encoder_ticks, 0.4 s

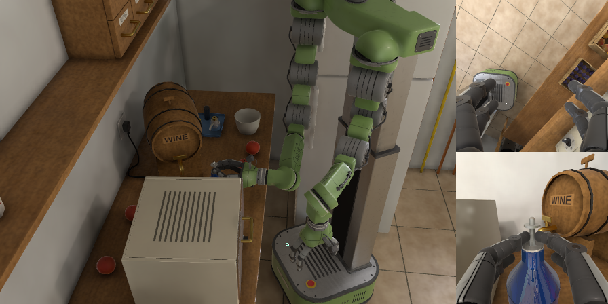R joints -56 9 15 62 -57 -105 -144, 541 32 187, 86 -51 0, -51 -86 1, 5, tips 19 -9 147, 18 11 147, -18 37 146, -18 -35 147. L joints 41 -26 78 56 127 139 -89, 372 448 131, 0 0 -100, 100 9 0, 106, tips 18 61 147, 18 -61 147, -18 -61 147, -18 60 146. Torso joints 820. Base. Camera 871 1171 1286, -24 -72 -65, -94 35 -4
1415,2154,2222,2756,1397,858,408,5,19,-9,147,18,11,147,-18,37,146,-18,-35,147,2510,1752,2941,2686,3491,3628,1040,106,18,61,147,18,-61,147,-18,-61,147,-18,60,146,820,0,0,2048

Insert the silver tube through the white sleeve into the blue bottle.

1416,2153,2222,2756,1397,858,408,17,19,-18,146,18,19,146,-18,45,146,-18,-42,147,2510,1752,2941,2686,3491,3628,1040,106,18,61,147,18,-61,146,-18,-61,146,-18,61,146,820,0,0,2048
